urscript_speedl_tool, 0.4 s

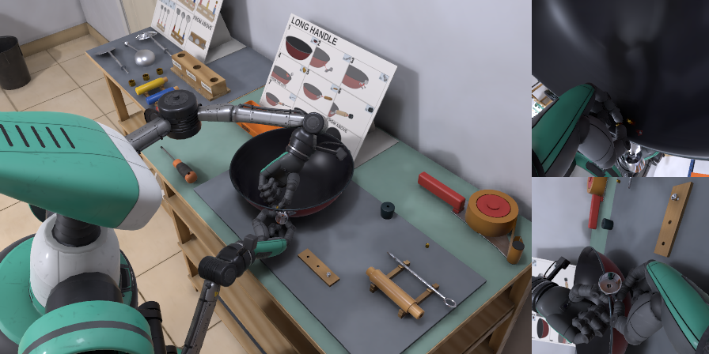R -44 871 813, 15 -8 99, 82 57 -7, 0, tips 18 36 106, 20 55 108, 7 45 63, -10 43 57, -21 42 51. L -46 866 812, -25 37 -89, 61 -65 -44, 0, tips 18 -36 105, 19 -55 107, 7 -43 69, -10 -40 61, -21 -40 55. Base. Camera 952, -5 68 73, 100 8 0

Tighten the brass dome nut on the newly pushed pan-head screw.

speedl(in_tool([0.000, 0.000, 0.000, 0.00, 0.00, 0.00]), a=5) # right
rq_move(254) # right
set_thumb([0.000, 0.000, 0.000]) # right
set_index([0.000, 0.000, 0.000]) # right
set_middle([0.000, 0.000, 0.000]) # right
set_ring([0.000, 0.000, 0.000]) # right
set_little([0.000, 0.000, 0.000]) # right
speedl(in_tool([0.004, -0.005, 0.000, 0.01, 0.01, 1.75]), a=5) # left
rq_move(255) # left
set_thumb([0.000, -0.003, 0.001]) # left
set_index([0.002, 0.002, -0.002]) # left
set_middle([0.000, -0.003, -0.008]) # left
set_ring([0.000, -0.002, -0.008]) # left
set_little([-0.002, -0.002, -0.004]) # left
set_base([0.000, 0.000, 0.000])
